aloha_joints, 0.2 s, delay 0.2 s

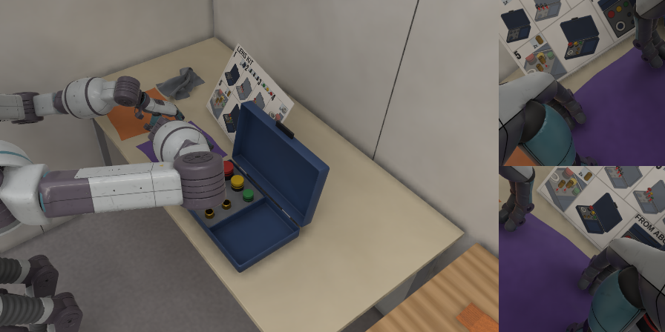R joints -55 141 61 115 40 -60 93, 709 -75 29, 1 0 -100, 100 8 1, 56, tips 21 20 153, 30 96 155, 6 96 154. L joints 66 36 -44 114 29 -83 40, 722 113 31, 1 0 -100, -98 18 -1, 56, tips 21 -20 153, 30 -96 155, 6 -96 154. Torso joints 418. Base. Camera 62 -1129 1263, 46 53 -72, 77 -64 2
[1.148, 0.635, -0.768, 1.991, 0.510, -1.442, 0.704, 0.47, 0.021, -0.020, 0.153, 0.030, -0.096, 0.155, 0.006, -0.096, 0.154, -0.968, 2.465, 1.064, 2.013, 0.705, -1.046, 1.615, 0.47, 0.021, 0.020, 0.153, 0.030, 0.096, 0.155, 0.006, 0.096, 0.154, 0.418, 0.000, 0.000, 0.000]

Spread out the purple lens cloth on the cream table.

[1.152, 0.630, -0.769, 1.980, 0.512, -1.440, 0.699, 0.47, 0.021, -0.020, 0.154, 0.030, -0.097, 0.154, 0.006, -0.096, 0.154, -0.966, 2.469, 1.064, 2.000, 0.722, -1.036, 1.604, 0.47, 0.021, 0.020, 0.154, 0.029, 0.096, 0.154, 0.006, 0.096, 0.154, 0.418, 0.000, 0.000, 0.000]
